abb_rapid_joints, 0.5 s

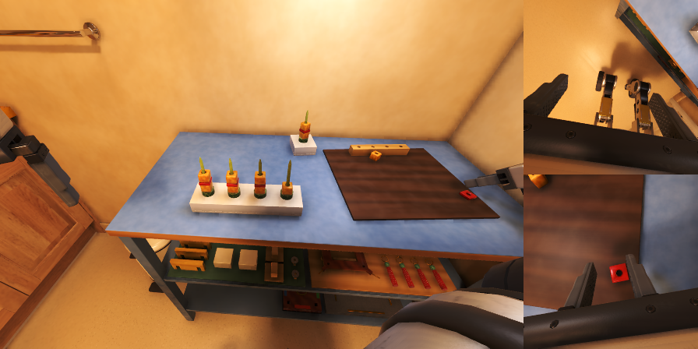R joints 102 122 -106 73 -67 55 -49, 217 -729 885, 60 -10 -79, -16 -99 0, 41. L joints 110 45 -87 108 -71 101 -115, 397 169 1054, 0 0 -100, 0 -100 0, 110. Torso joints 369. Camera 116 -38 1251, 68 -34 -65, -44 -90 0
T_ROB_R: MoveAbsJ [102.1,121.9,-106.0,73.2,-66.8,54.9,-48.6], vmax, fine, tool0;
T_ROB_R: g_MoveTo 41.1;
T_ROB_L: MoveAbsJ [109.6,44.6,-87.2,107.7,-71.4,101.2,-114.7], vmax, fine, tool0;
T_ROB_L: g_MoveTo 110.0;
Set_torso [369.2];

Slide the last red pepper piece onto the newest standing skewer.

T_ROB_R: MoveAbsJ [102.7,121.2,-107.3,71.4,-66.1,54.4,-50.1], vmax, fine, tool0;
